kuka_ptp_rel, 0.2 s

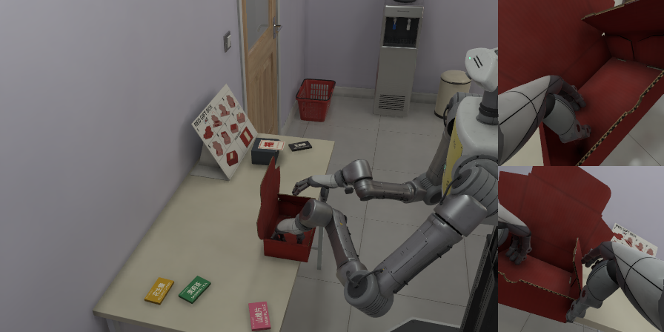R joints 5 12 -35 118 -22 -67 50, 567 -118 933, 36 13 -92, 93 -11 35, 99, tips 9 -6 134, 22 109 135, 7 109 135, -12 109 132. L joints 35 31 -61 105 15 -70 60, 601 55 868, -2 -3 -100, -97 25 1, 37, tips 14 -23 134, 25 -76 135, 6 -77 134, -11 -80 132. Torso joints 826. Base. Camera 327 1319 2064, 26 -79 -55, -96 -28 -5

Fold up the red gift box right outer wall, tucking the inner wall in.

R: PTP_REL {A1 3.47, A2 0.11, A3 -2.22, A4 -1.43, A5 0.42, A6 -5.94, A7 -3.76}
R: GRIP(98.6)
R: SET_index({index_x 1.0, index_y -0.2, index_z 0.0})
L: PTP_REL {A1 0.03, A2 0.00, A3 0.01, A4 0.05, A5 0.03, A6 -0.07, A7 0.00}
L: GRIP(34.2)
